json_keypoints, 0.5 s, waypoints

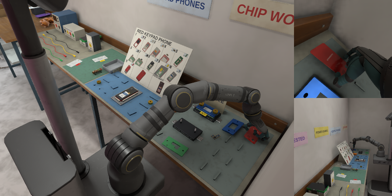R 589 -248 13, 10 18 -98, 2 -98 -18, 33, tips 13 8 92, 13 70 93, 5 37 62. Base. Camera -170 -341 704, 54 55 -63, 72 -69 1
{"arm": {"points": [577.4, -269.4, 130.5, 588.5, -222.1, 17.6, 589.4, -274.1, 8.3], "thumb": [12.9, 8.1, 92.0], "index": [13.0, 70.4, 93.1], "middle": [5.1, 36.7, 62.5]}, "base": [0.0, 0.0, 0.000]}

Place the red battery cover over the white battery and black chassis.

{"arm": {"points": [580.5, -267.2, 119.8, 591.6, -221.0, 6.5, 592.5, -273.3, -2.3], "thumb": [13.3, 8.1, 92.2], "index": [13.0, 70.6, 93.1], "middle": [5.1, 36.7, 62.6]}, "base": [0.0, 0.1, 0.000]}
